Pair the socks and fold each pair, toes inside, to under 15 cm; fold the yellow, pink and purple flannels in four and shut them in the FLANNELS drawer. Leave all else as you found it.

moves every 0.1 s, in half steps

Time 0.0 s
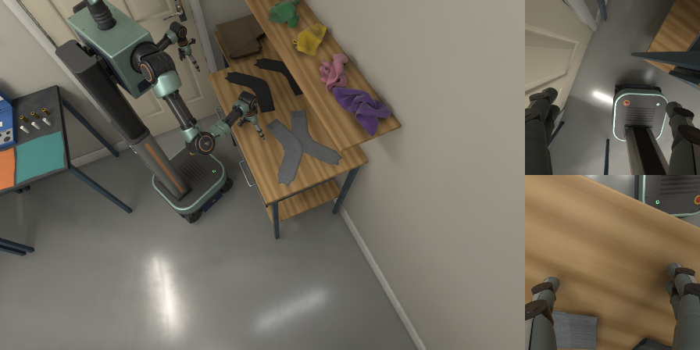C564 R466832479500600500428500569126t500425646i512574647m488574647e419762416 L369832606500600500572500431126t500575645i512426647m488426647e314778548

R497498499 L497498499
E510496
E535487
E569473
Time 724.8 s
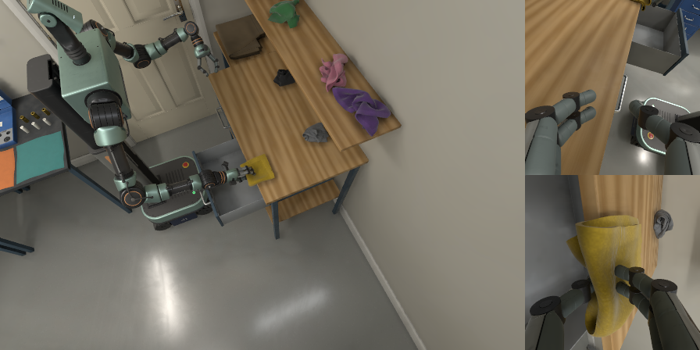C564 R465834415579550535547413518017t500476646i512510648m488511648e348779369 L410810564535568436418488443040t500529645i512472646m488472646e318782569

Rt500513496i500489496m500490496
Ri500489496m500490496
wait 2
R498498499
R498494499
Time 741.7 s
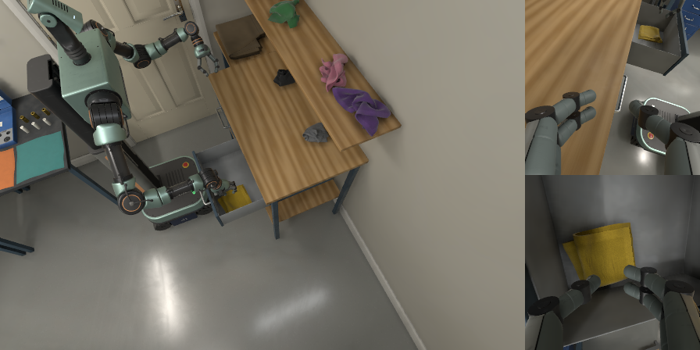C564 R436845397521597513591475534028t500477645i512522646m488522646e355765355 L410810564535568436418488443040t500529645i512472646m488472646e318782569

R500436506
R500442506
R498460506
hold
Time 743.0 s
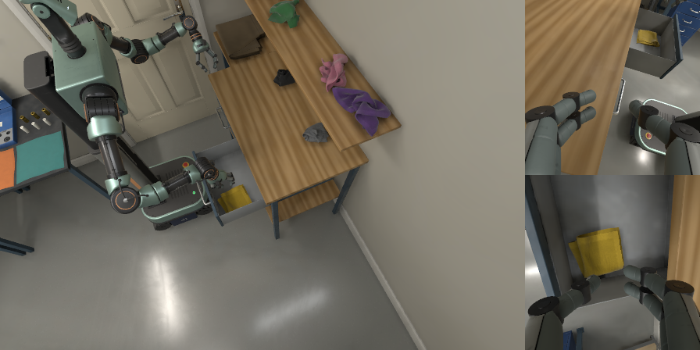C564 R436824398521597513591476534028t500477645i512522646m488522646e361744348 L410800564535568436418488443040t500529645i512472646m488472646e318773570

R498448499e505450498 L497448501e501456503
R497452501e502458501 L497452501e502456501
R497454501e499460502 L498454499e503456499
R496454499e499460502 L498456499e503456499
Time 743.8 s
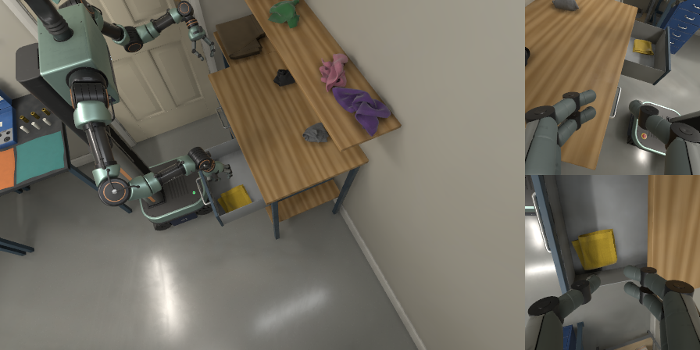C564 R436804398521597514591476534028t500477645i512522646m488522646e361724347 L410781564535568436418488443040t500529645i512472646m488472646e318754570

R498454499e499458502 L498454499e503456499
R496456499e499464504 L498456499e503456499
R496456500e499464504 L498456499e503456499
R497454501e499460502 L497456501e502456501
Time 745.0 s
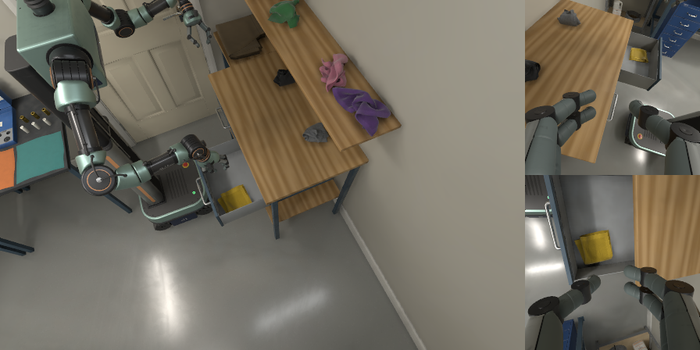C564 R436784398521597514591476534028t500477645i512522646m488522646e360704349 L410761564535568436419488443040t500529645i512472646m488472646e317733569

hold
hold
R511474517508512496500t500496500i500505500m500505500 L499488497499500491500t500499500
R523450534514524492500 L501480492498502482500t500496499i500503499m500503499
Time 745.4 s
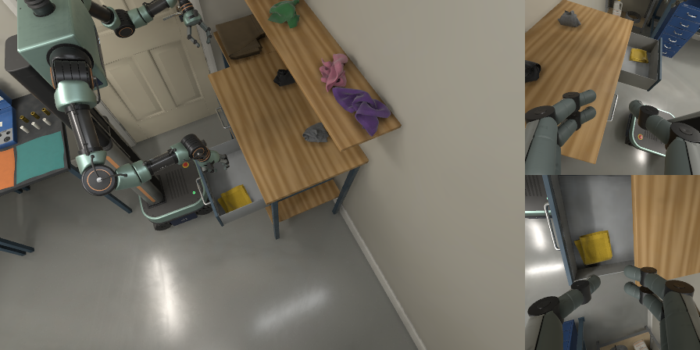C564 R437782399522596515592474531030t500476645i512523646m488522646e361703348 L410760564536567436418490443039t500529645i512472646m488472646e317733570

R528438545516530491500 L500478489498502478500t500499500i500501500m500502500
R526438544518530492500 L500478489498502478500t500496500i500503500m500503500
R527440542518530492500 L500478489497500480500t500501501i500499501m500499501
R529440543518530492500 L502478490497502480500i500500501m500499500
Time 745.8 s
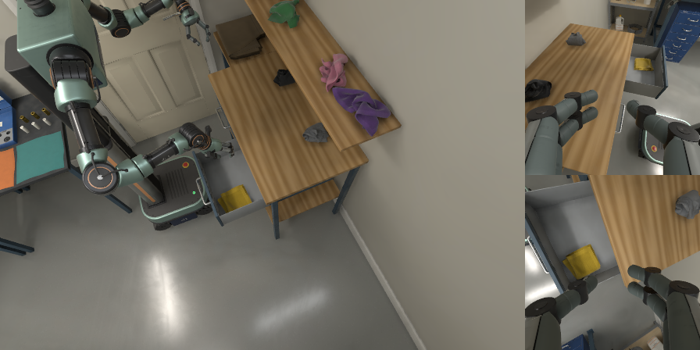C564 R444770409532593520594466507037t500473645i512526646m488526646e365700347 L411755562545560434417502444034t500526645i512474646m488474646e311733570

R528440545518530492500 L502478488496502477500i500499500
R527442542518528492500 L502478488496502477500
R527442542517528489500 L500480489497500480500
R529440543517530489500 L500478489498500478500
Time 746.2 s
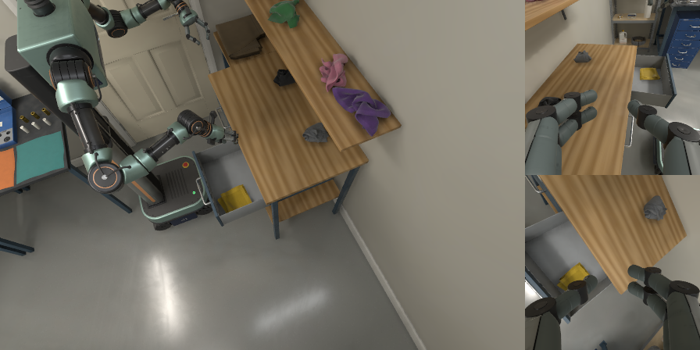C564 R451758418542588524591461482037t500473645i512527646m488526646e367704350 L412751559553551432417513445037t500527646i512473647m488473646e307733571

R529440543519530490500 L500478489498502478500
R528440545518530492500 L502478490497502480500
R529444554520528497500 L504476489496500482500
R529446564523524500500 L503476486495500485500
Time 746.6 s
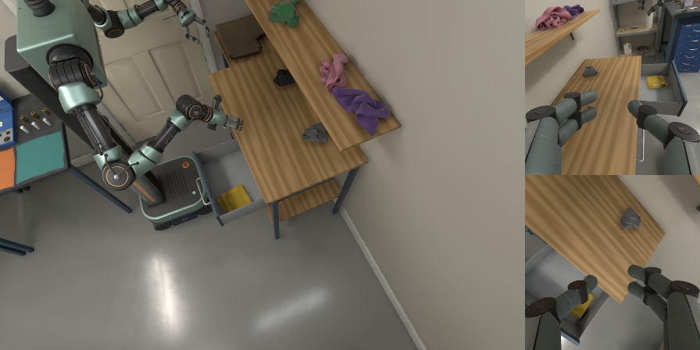C564 R457745428551582526582461458037t500473645i512527646m488526646e370717361 L413746557560541431420524445037t500528646i512473646m488473646e304734570

R530450569525522501500 L503478486494500487500
R531450571525522501500 L506476485494500487500
R528450568525522501500 L503478486493500489500
R527448570525524501500 L504476484493500489500
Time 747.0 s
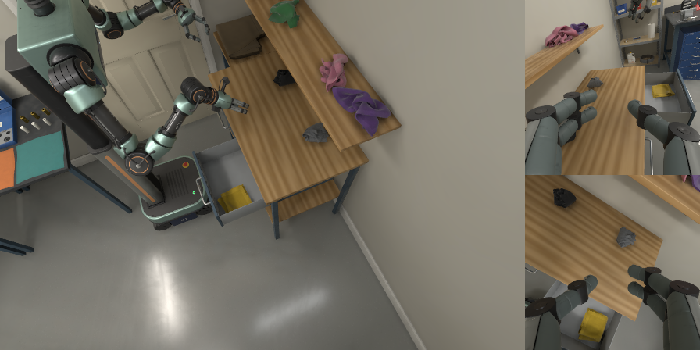C564 R464735443555577532574472439037t500473645i512527646m488526646e377731384 L414742554563533430422529444037t500528646i512473646m488473646e303734569

R528450568525524503500 L504476484494500487500
R530450569525522503500 L504476484494502487500
R530450569525522501500 L503476486494500487500
R528450568525524501500 L503476486496500488500
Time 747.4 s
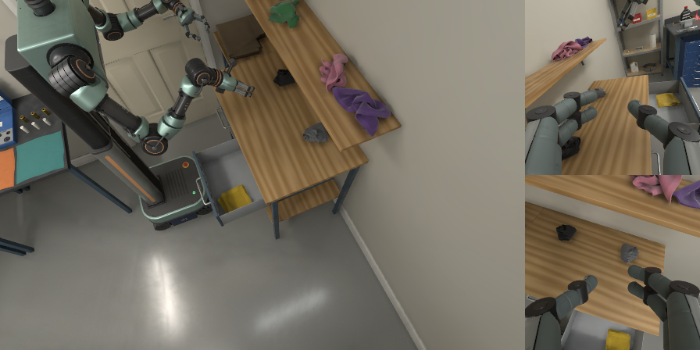C564 R471725458559572536563486424037t500473645i512527646m488527646e383735408 L416737551565524428425533443037t500528646i512473646m488473646e303735568

R530448569525524501500 L502476484496500488500
R527452564523522502500 L504478484493500489500
R517470541515514501500 L502486490
R504488512 L500492496499500497500
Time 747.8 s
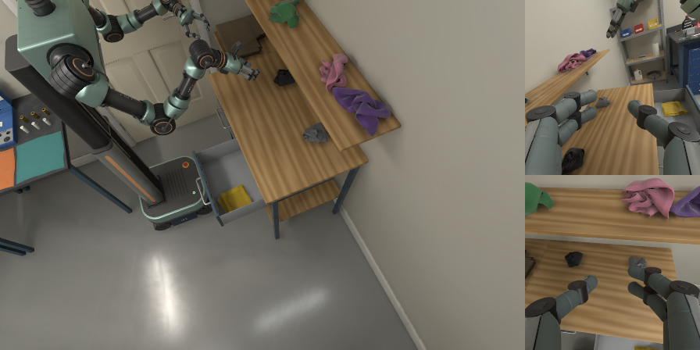C564 R477716471563568538551500414037t500473645i512527646m488526646e387732427 L417733548567517428427536442037t500528646i512473646m488473646e303736566

hold
hold
L497498497
hold
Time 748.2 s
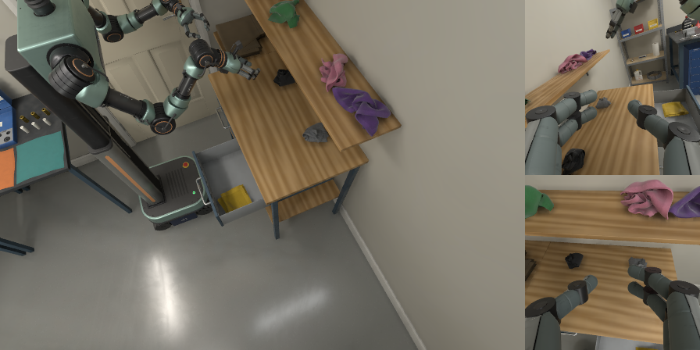C564 R477716470564567538551500414037t500473645i512527646m488526646e387732427 L417733548567517428428537442037t500528646i512473646m488473646e303736566

hold
hold
hold
hold
hold
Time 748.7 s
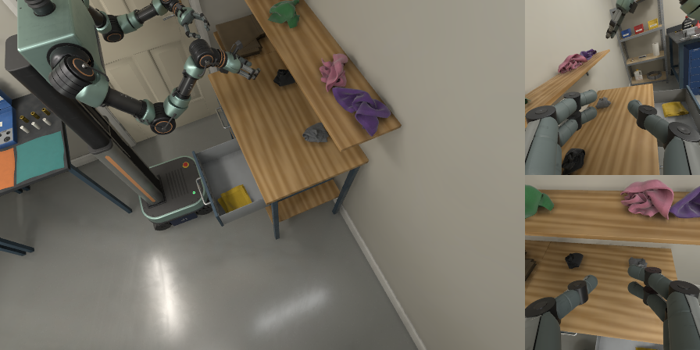C564 R477716471564567538551500414037t500473645i512527646m488527646e387732427 L417733548567517428427537442037t500528646i512473646m488473646e303736566

R497498497 B505495500
B514485500
B524474500
R512506492502500501500 B532465499
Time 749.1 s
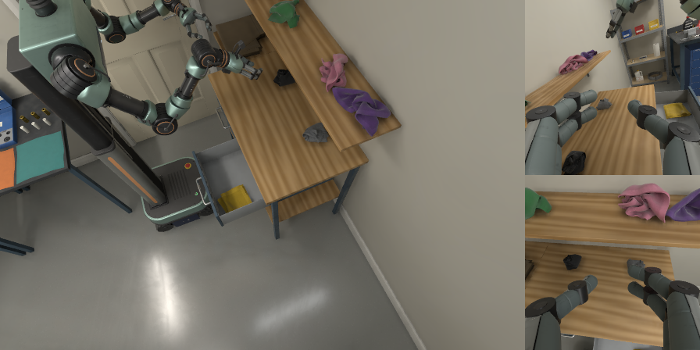C564 R481715469564567537551499414037t500473645i512527646m488526646e394732423 L421732546567516428428537442037t500528646i512473646m488473646e310736563

R516508487 B538458499
B542454499
B543454500
B541456499
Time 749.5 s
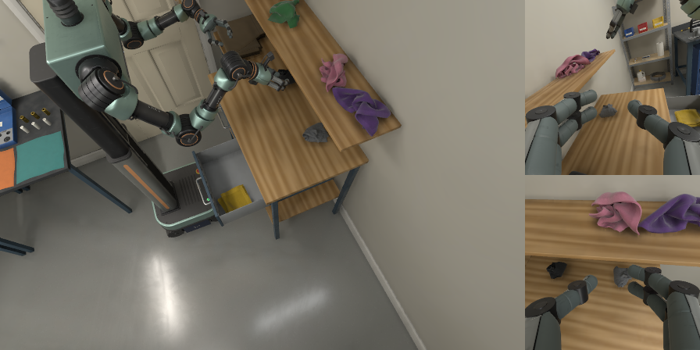C564 R507717455564567538551500414037t500473645i512527646m488527646e416733411 L447733533567517427427537442037t500528646i512473646m488473646e332736551

B537460499
B530467499
B522476500
B512486500
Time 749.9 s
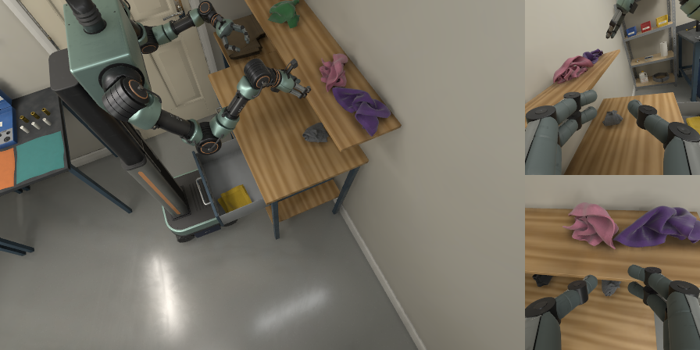C564 R524716445564567538551500414037t500473645i512527646m488527646e433733402 L465733523566518427427537442037t500528646i512473646m488473646e349736543

hold
hold
hold
hold
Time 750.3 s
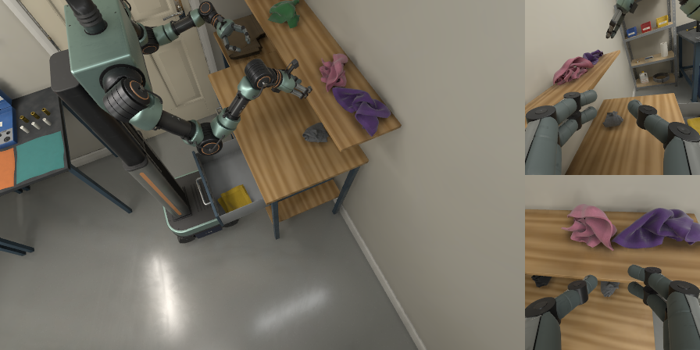C564 R523715446564567538551500414037t500473645i512527646m488526646e434733402 L464732524567517427427537442037t500528646i512473646m488473646e350736542

hold
hold
hold
hold
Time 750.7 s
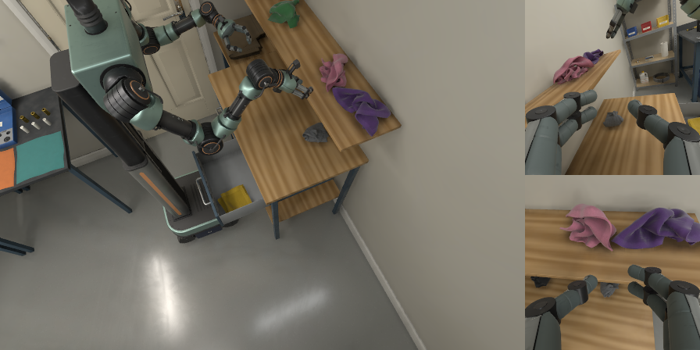C564 R525716445564567538551500414037t500473645i512527646m488527646e435733402 L465733523566517427427537442037t500528646i512473646m488473646e351736542

hold
hold
B501500500
B508500500
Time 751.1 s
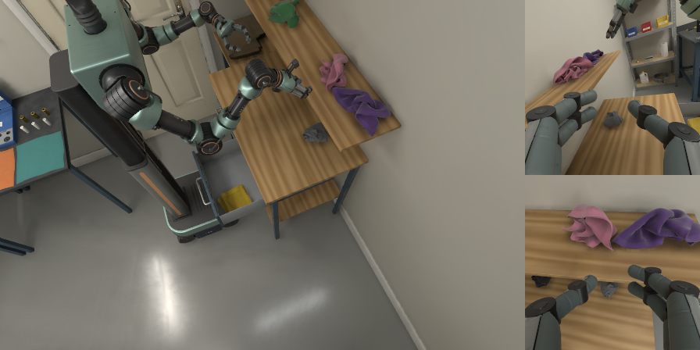C564 R524716445564567538551500414037t500473645i512527646m488526646e435733402 L464733524567517427427537442037t500528646i512473646m488473646e351736542

B521500500
B534500500
B541500500
B539500500
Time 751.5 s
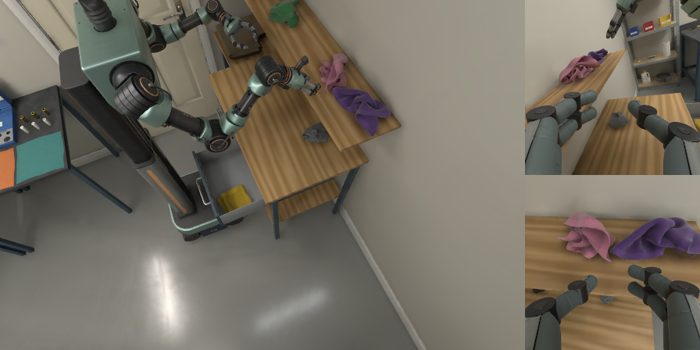C564 R535715449564567538551500414037t500473645i512527646m488527646e446733406 L475732527567517427427537442037t500528646i512473646m488473646e362736546

B529500500
B513500500
hold
hold
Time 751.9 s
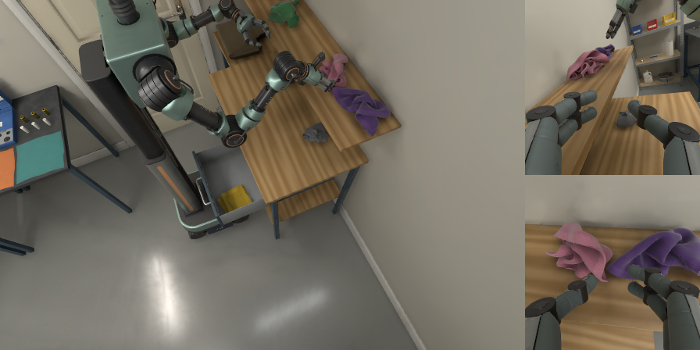C564 R545717453564567537551500414037t500473645i512527646m488526646e453733408 L485733531566517427427536442037t500528646i512473646m488473646e369736549

hold
hold
hold
hold
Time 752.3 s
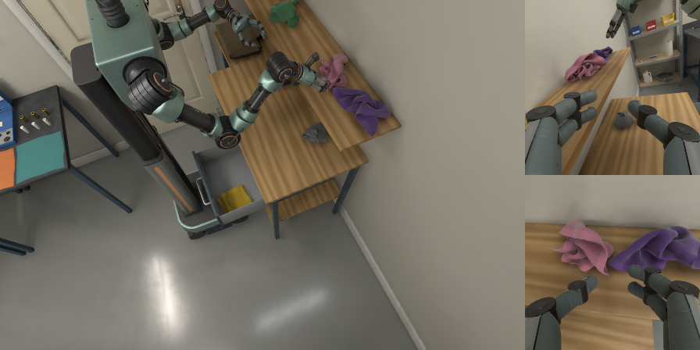C564 R542716452564567538551500414037t500473645i512527646m488526646e453733409 L482733530567517427427537442037t500528646i512473646m488473646e369736548

hold
hold
hold
hold
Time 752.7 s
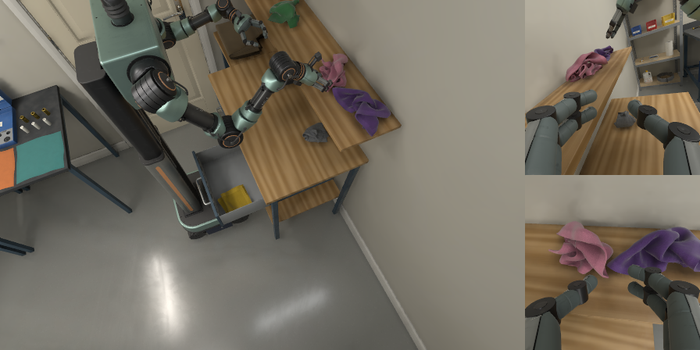C564 R543716452564567538551500414037t500473645i512527646m488526646e453733408 L483733530566517427427537442037t500528646i512473646m488473646e369736549

R501500498492488493500
R504502500483476487500
R503502497480472484500
R500500496482472485500
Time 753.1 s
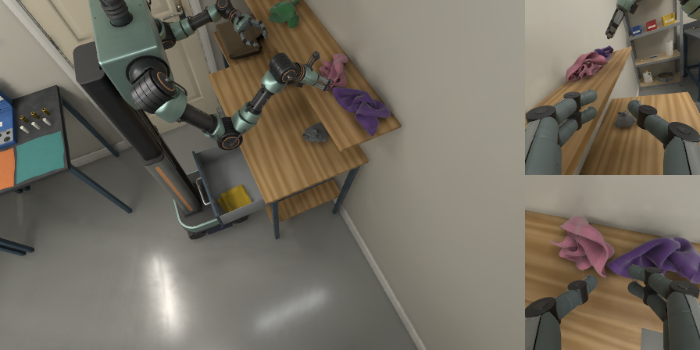C564 R543716452564566540561488422037t500473645i512527646m488526646e453733406 L483733530566517427427537442037t500528646i512473646m488473646e369736548

R495500496483470483500
R493498495481470482500
R495498496480472484500
R499500497482472485500
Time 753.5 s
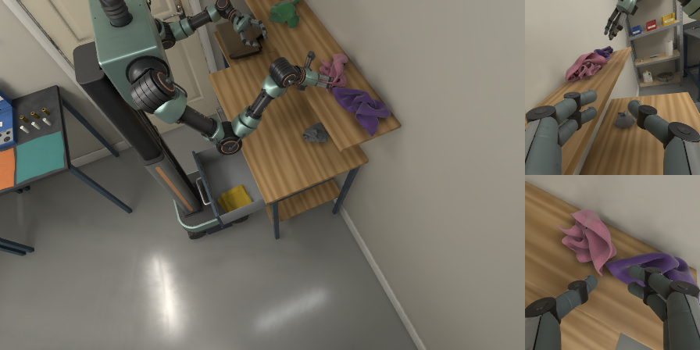C564 R542716452563564544573470439037t500473645i512527646m488526646e453733402 L483733530566517427427537442037t500528646i512473646m488473646e369736549

R501500498480470484500
R500500496480472484500
R498500495481472482500
R497500497483470483500
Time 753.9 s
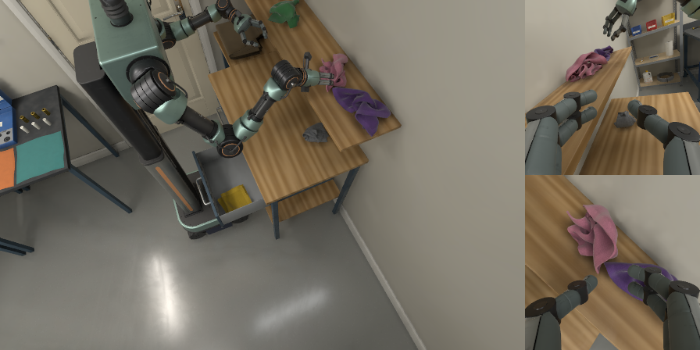C564 R543717451561563548580454461037t500473645i512527646m488526646e454733398 L483733530566517427427537442037t500528646i512473646m488473646e369736549

R497500497480470484500
R499498497480472484500
R499500497482472485500
R500500496482472485500
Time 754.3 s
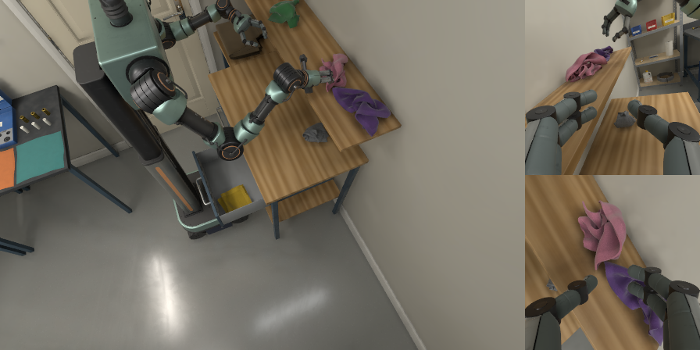C564 R543717451557564552579441485037t500473645i512527646m488526646e455732395 L483733530566517427427537442037t500528646i512473646m488473646e369736549

R500500496480472484500
R497498497481472482500
R497498497481470482500
R497498497480470484500
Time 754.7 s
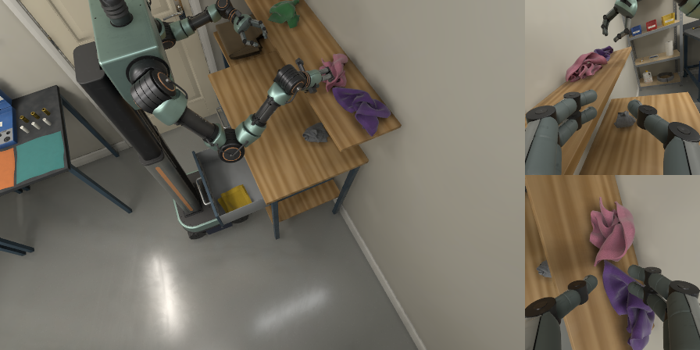C564 R543718451554564554572431511037t500473645i512527646m488526646e456731392 L483733530566517427427537442037t500528646i512473646m488473646e369736549

R499498497482472485500
R499500497482472485500
R499500497480472484500
R497500497480472484500
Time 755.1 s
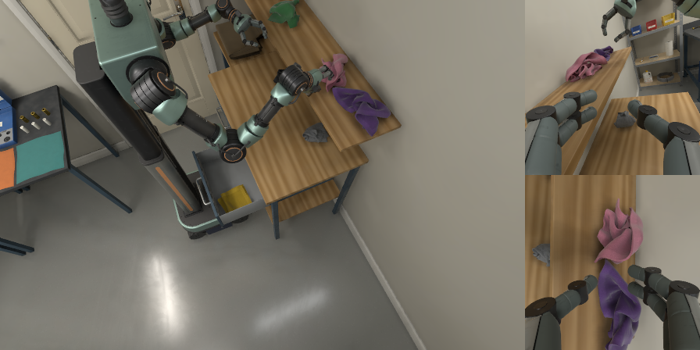C564 R543718450550566556559427535037t500473645i512527646m488526646e458729391 L483733530566517427427537442037t500528646i512473646m488473646e369736549

R497498497482472485500
R499498497482472485500
R499498497489482490500
hold
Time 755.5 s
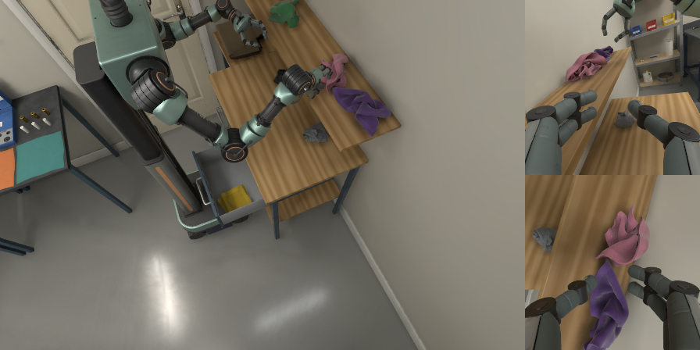C564 R543718450546568557544427552037t500473645i512527646m488527646e460728391 L483733530566517427427537442037t500528646i512473646m488473646e369736549

hold
hold
R498502499495488492500t500501500i500499500m500499500 L498498499
R501504498489476483500t500507498i500495499m500495499
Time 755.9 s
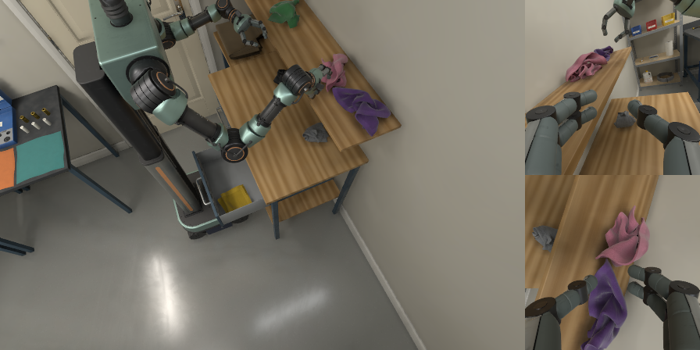C564 R543718450546568557540427555037t500473645i512527646m488526646e459728391 L483733530566517427427537442037t500528646i512473646m488473646e369736549

R503504499488470481500t500502500i500499500m500498500
R503504497488470481500t500508498i500494499m500494499
R505504498487470478500t500501500i500499500m500499500
R503504499487470478500t500497501i500501501m500501501
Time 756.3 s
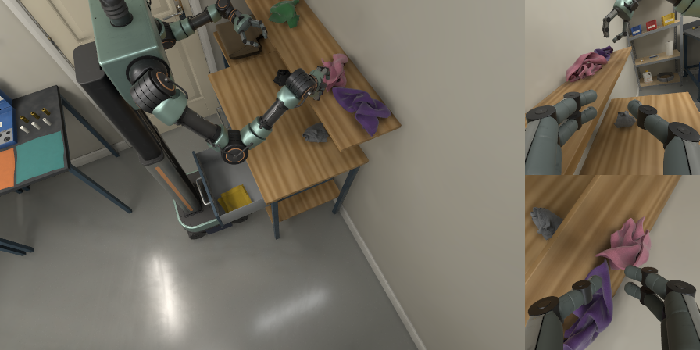C564 R544719450543567561515428568026t500479644i512522646m488522646e460727389 L483733530566517427427537442037t500528646i512473646m488473646e369736549

R503504499487470478500
R503502499488468481500
R503504499488468481500m500501500
R503504499489470479500
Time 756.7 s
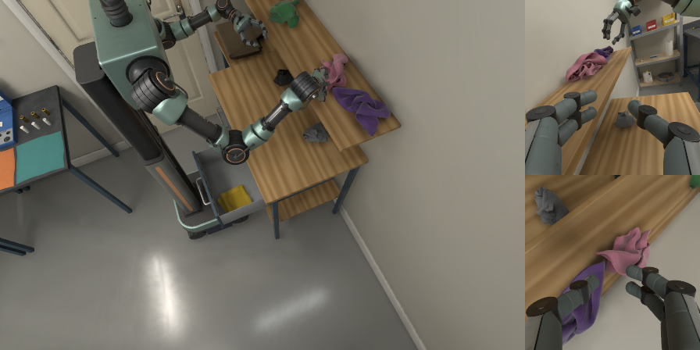C564 R545721450538567564488435575032t500475645i512524647m488524647e461726388 L483733530566517427427537442037t500528646i512473646m488473646e369736548

R503504499487470478500
R503502499487470478500
R503502499486470480500
R503504499486468480500
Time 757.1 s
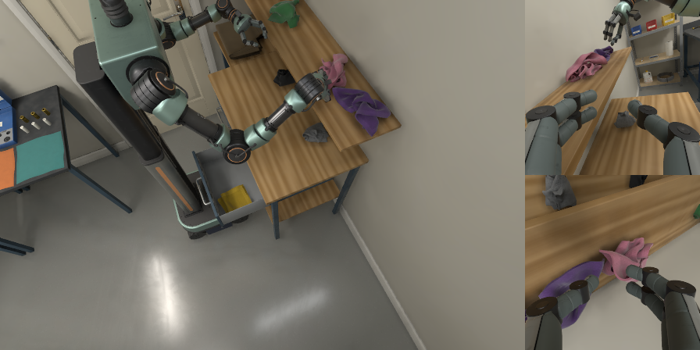C564 R546722450534567566462446575033t500475645i512524647m488524647e463725388 L483733530566517427427537442037t500528646i512473646m488473646e369736549

R503504499487468478500
R503504499489470479500
R502508501491470479500
R503510503492470480500
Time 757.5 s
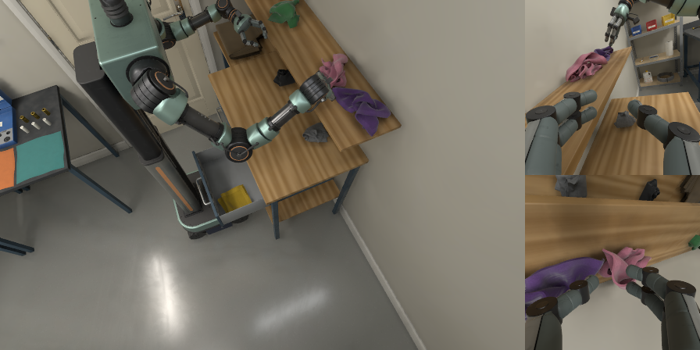C564 R547724450529568567439460568033t500475645i512524647m488524647e464723389 L483733530566517427427537442037t500528646i512473646m488473646e369736549

R503510503492472480500
R503510503494472481500
R502510505494470481500
R503512503492470480500
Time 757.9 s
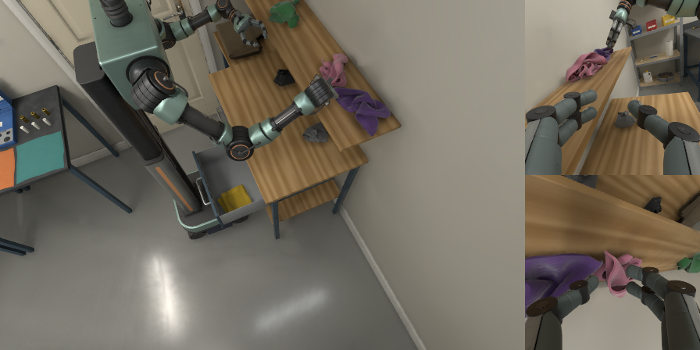C564 R548726452524568570420473554033t500475645i512524647m488524647e466722390 L483733530566517427427537442037t500528646i512473646m488473646e369736549

R503512503492472480500
R502510505494472481500
R502510505494470481500
R501510503494472483500
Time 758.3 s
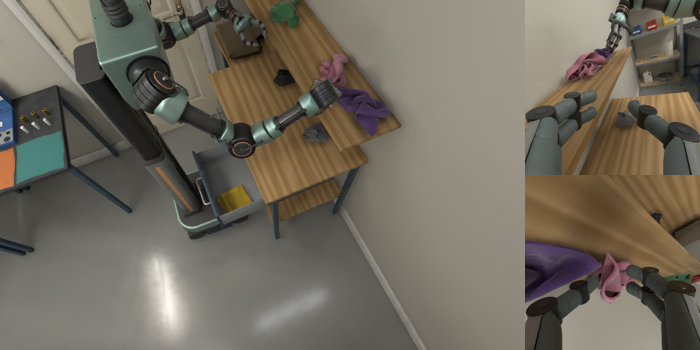C564 R549729453519568571408487537033t500475645i512524647m488524647e467721392 L483733530567517427427537442037t500528646i512473646m488473646e369736549

R499506502496482488500
hold
hold
hold
R497502508
